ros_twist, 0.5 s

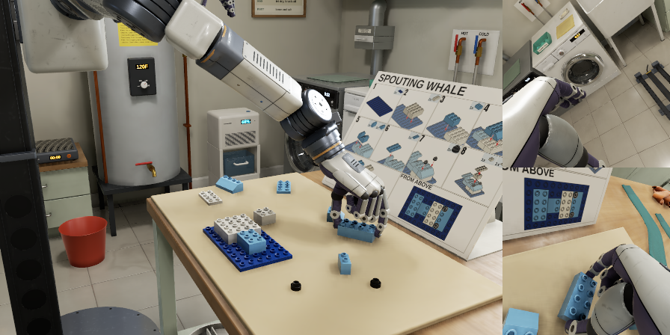R 435 -677 32, 0 -1 -100, 55 -84 1, 39, tips 15 9 124, 15 81 125, 7 43 67, -10 41 60, -21 40 54. L 561 255 400, 0 0 -100, -100 0 0, 96, tips 15 12 123, 21 -106 124, 4 -106 125, -13 -107 122, -28 -104 102. Base. Camera -79 -1262 390, 43 85 -31, 89 -45 0

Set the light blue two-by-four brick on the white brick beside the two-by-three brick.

right_twist: {linear: {x: -0.072, y: 0.029, z: 0.040}, angular: {x: 0.01, y: 0.01, z: -0.80}}
right_gripper: {position: 0.024}
right_thumb: {thumb_x: 0.000, thumb_y: 0.000, thumb_z: 0.000}
right_index: {index_x: 0.000, index_y: 0.000, index_z: 0.000}
right_middle: {middle_x: 0.000, middle_y: 0.002, middle_z: -0.006}
right_ring: {ring_x: -0.002, ring_y: 0.003, ring_z: -0.006}
right_little: {little_x: -0.002, little_y: 0.002, little_z: -0.005}
left_twist: {linear: {x: 0.000, y: 0.000, z: 0.000}, angular: {x: 0.00, y: 0.00, z: 0.00}}
left_gripper: {position: 0.096}
left_thumb: {thumb_x: 0.000, thumb_y: 0.000, thumb_z: 0.000}
left_index: {index_x: 0.000, index_y: 0.000, index_z: 0.000}
left_middle: {middle_x: 0.000, middle_y: 0.000, middle_z: 0.000}
left_ring: {ring_x: 0.000, ring_y: 0.000, ring_z: 0.000}
left_little: {little_x: 0.000, little_y: 0.000, little_z: 0.000}
cmd_vel: {linear: {x: 0.000, y: 0.000}, angular: {z: 0.000}}
